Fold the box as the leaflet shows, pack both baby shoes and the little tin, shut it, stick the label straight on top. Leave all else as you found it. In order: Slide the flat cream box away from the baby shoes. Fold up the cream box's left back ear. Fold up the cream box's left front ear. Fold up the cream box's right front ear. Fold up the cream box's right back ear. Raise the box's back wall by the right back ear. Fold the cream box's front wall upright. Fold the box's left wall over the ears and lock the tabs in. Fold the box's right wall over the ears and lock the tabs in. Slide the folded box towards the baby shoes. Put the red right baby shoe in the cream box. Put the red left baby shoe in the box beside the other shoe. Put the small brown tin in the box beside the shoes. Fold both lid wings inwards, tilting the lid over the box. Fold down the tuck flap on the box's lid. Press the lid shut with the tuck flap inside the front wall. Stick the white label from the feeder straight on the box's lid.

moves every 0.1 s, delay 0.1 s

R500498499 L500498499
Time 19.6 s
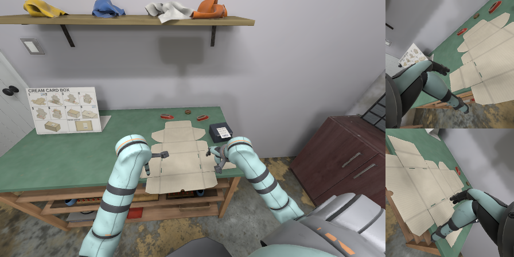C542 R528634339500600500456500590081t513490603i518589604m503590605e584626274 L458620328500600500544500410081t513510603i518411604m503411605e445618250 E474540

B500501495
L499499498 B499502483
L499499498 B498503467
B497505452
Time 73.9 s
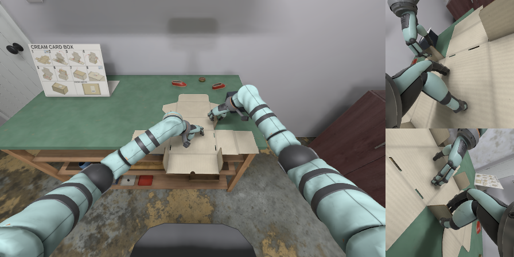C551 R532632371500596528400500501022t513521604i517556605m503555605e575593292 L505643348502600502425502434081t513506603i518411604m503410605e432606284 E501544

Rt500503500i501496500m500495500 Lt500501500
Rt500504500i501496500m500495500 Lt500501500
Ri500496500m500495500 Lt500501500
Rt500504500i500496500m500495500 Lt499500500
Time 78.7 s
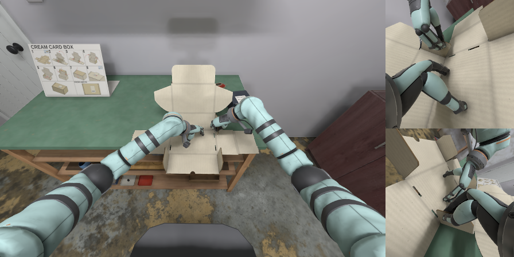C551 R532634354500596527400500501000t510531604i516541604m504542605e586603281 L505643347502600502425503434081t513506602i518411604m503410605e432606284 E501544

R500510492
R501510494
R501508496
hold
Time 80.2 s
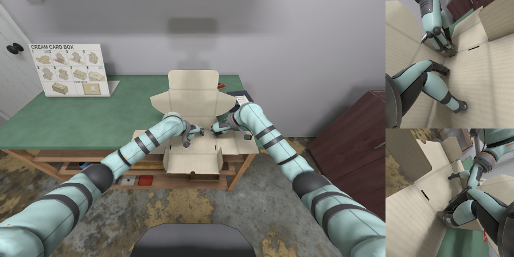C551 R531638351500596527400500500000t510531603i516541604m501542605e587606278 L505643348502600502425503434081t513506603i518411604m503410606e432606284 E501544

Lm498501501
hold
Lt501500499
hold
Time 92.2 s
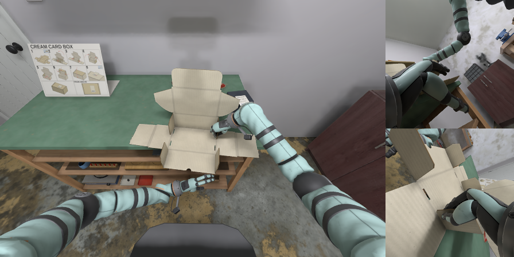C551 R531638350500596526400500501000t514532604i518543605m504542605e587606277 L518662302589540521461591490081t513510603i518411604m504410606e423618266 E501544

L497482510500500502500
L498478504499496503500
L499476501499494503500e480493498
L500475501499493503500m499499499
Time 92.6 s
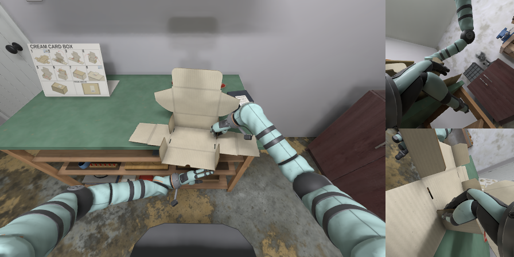C551 R532638350500596526400500501000t513532604i518543605m504542605e587606277 L517655306587544523458590489081t513510603i518411604m504411606e419614269 E501544

L501476503499493503500
L501476505499492503500
L501476508499492504500
L501478510498491506500m500497499
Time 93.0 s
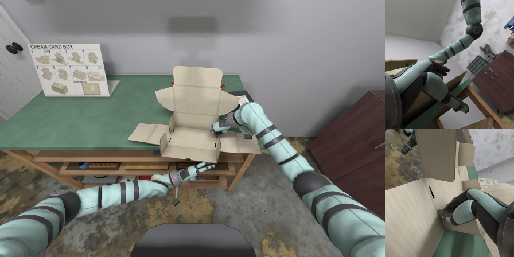C551 R532637350500596527400500501000t513532604i518543605m504542605e587606277 L517645308581549531454587482081t513510603i518411604m503412605e412613266 E501544

L502480510497490508500
L502482510496490508500
L502486510496491507500m499497499
L502489509496492506500
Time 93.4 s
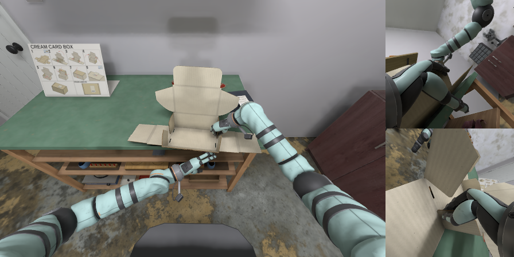C551 R532637350500596527400500501000t513532604i518542605m504542605e587606278 L518638314570560539448580471081t513510603i518411604m504413605e412618256 E501544

L502490510496493506500m498495499
L502492510497493506500
L502493508497493505500m498494499
L501496505498496503500m498493499
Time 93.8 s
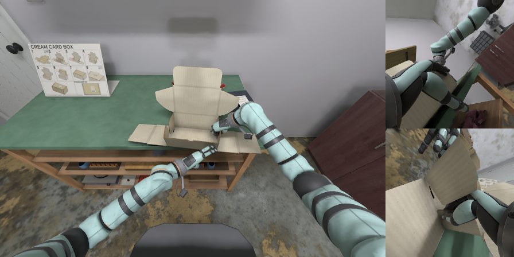C551 R532637350500596526400500501000t513532604i518543605m504542605e587606278 L518635318560568543445574461081t513510603i518411604m504413605e421626245 E501544

Lm498492499
Lm497491498
Lm497490498
L501499501m496489498
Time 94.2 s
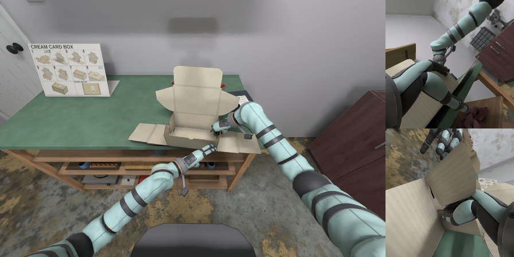C551 R532637351500597526400500501000t513532604i518543605m504542605e587606278 L518634319558569543444572459081t513510603i518411604m505414605e425627243 E501544

hold
Lm496489498
Lm496488498
Lm495488497
Lm495488497
Lm495488497
Lm495487497
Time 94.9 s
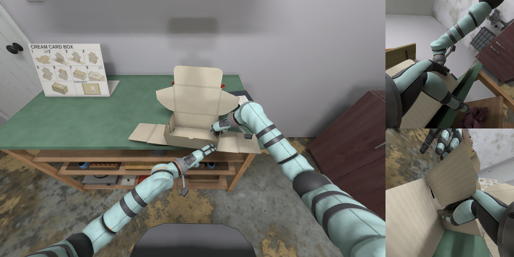C551 R532637351500597526400500501000t513532604i518543605m504542605e587606278 L518634318558569543444572459081t513510603i518411604m504412606e425627243 E501544

hold
hold
Lm495486496
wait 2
Lm495486496
Rt506519491m500492496
Lm495486496
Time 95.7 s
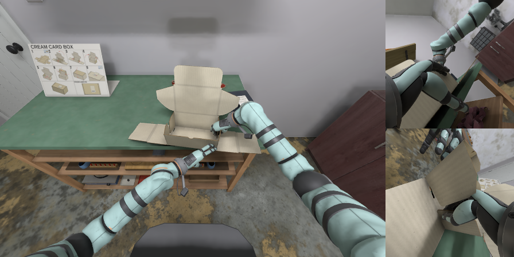C551 R532637351500597526400500501000t513532604i518543605m504541605e587606278 L518635318558569543444572459081t513510603i518411604m503411605e425627243 E501544

Lm495485496
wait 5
Lm495484495
hold
hold
hold
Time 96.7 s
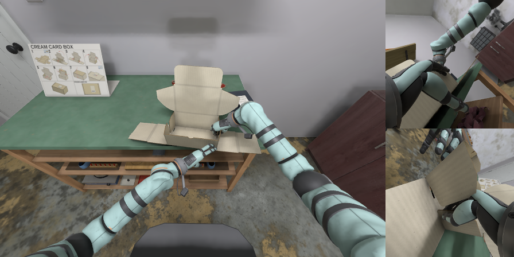C551 R532637351500597526400500501000t513532603i518543605m502541604e587606278 L518635318558569543444572459081t513510603i518411604m503411605e425627243 E501544

hold
Lm496484495
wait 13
R499505497503502499500 L502499502
R498505497506505499500 L502500503
R497504496508506499500t502516494i499490495m502494497 L502500503
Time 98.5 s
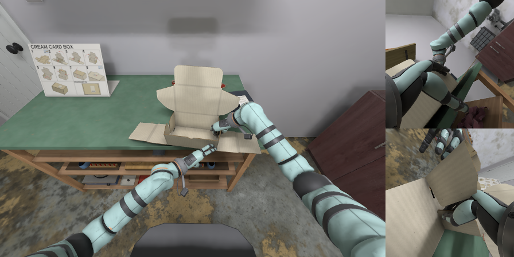C551 R532637351501596528400500503000t513532603i518542605m502541605e587606278 L518635318558569543444572459081t513510603i518411604m504411605e425627243 E501544

R497504496509506498500 L502500504
R497504496509506498500 L502500505
R496503496510506498500 L502500505m494480495
R496503495511506498500 L502499505499499500500
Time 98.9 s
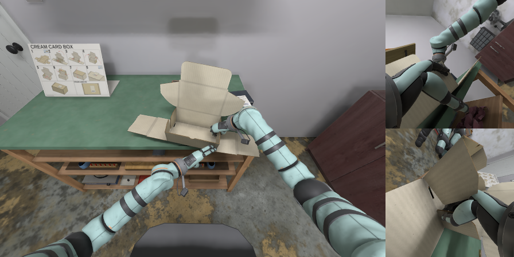C551 R531637351505593536401501512000t513530604i520541604m505540604e587609274 L518636319558569543444572459081t513510603i518411604m507416606e424627243 E501544

R496503494511506498500e495516481 L502499505m493476494
R496503494511505498500 L502498505m492473493
R497503494511504498500 L502498506m490471492
R497504494511503498500 L502498506m489469490
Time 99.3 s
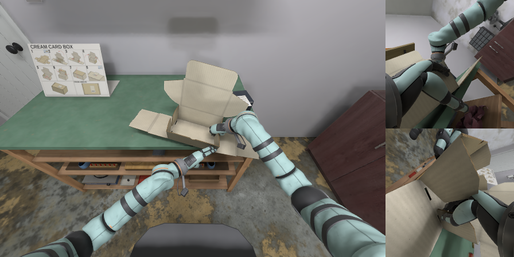C551 R531638351510590543402501521000t513530604i520541604m505539604e586613270 L518637319558570543444572459081t513510603i518412604m509419607e424627243 E501544

R497505493511503499500 L501497507m487468489
R498506493511503499500 L501496507m486467488
R499507493510502498500 Lm484465487
R499506494509501498500 Lm485472487
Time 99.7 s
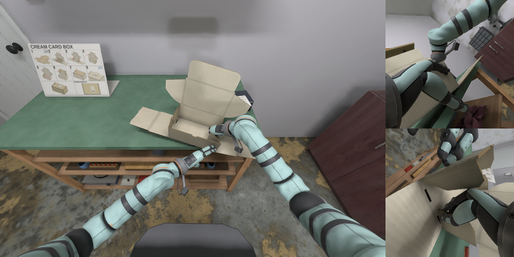C551 R530639351514586549403501526000t512530604i520541604m505540604e584616267 L518637320558569543444572460081t513510603i518411604m503402603e424627245 E501544

R499502497t504518493i497493497m499493497 Lm489489493
Lm490494495
Lm491498498
Lm492502500
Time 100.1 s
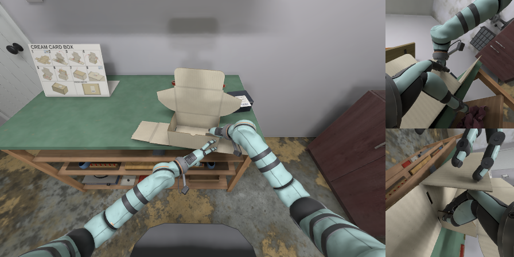C551 R530639351515583554404500526000t509530604i517541604m502541605e584618264 L518637321558569543444572459081t513510603i518411604m498389597e425627245 E501544

Lm495505502
Lm497508503
Rt507517494i500492496m503492495 Lm498510504
Lm499513505
